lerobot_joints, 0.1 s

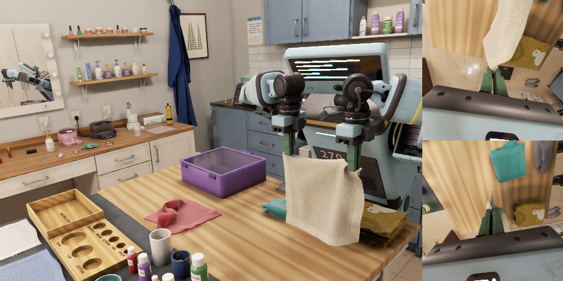R joints 146 8 -86 79 -65 102 -15, 474 14 286, -1 0 -100, -100 0 1, 3. L joints 148 44 -89 100 113 -106 -30, 473 222 285, 1 1 -100, -100 0 -1, 5. Torso joints 364. Base. Camera 1286 631 619, -60 -75 -27, -76 64 -7
{"right_j1.pos": 145.9, "right_j2.pos": 7.6, "right_j3.pos": -86.2, "right_j4.pos": 79.1, "right_j5.pos": -65.5, "right_j6.pos": 101.7, "right_j7.pos": -15.0, "right_grip.pos": 3, "left_j1.pos": 147.8, "left_j2.pos": 43.7, "left_j3.pos": -88.6, "left_j4.pos": 100.2, "left_j5.pos": 113.4, "left_j6.pos": -106.2, "left_j7.pos": -29.9, "left_grip.pos": 5, "t1.pos": 363.5, "forward.pos": 0.0, "left.pos": 0.0, "turn_left.pos": 0.0}

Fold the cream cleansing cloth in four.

{"right_j1.pos": 143.8, "right_j2.pos": 8.2, "right_j3.pos": -87.2, "right_j4.pos": 81.0, "right_j5.pos": -67.1, "right_j6.pos": 99.7, "right_j7.pos": -14.2, "right_grip.pos": 3, "left_j1.pos": 145.2, "left_j2.pos": 44.7, "left_j3.pos": -89.1, "left_j4.pos": 102.1, "left_j5.pos": 111.3, "left_j6.pos": -104.1, "left_j7.pos": -29.9, "left_grip.pos": 4, "t1.pos": 363.5, "forward.pos": 0.0, "left.pos": 0.1, "turn_left.pos": 0.0}
